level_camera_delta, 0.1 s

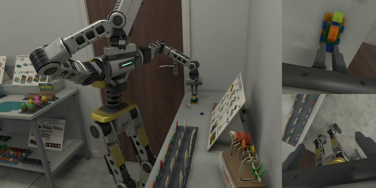R -91 233 847, 0 100 0, -90 0 -44, 110. L 329 600 1547, 0 100 0, -96 0 26, 15. Base. Camera 651, -3 34 94, 100 10 0

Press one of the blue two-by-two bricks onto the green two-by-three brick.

R500500500 L500501499500501500515 B500500500
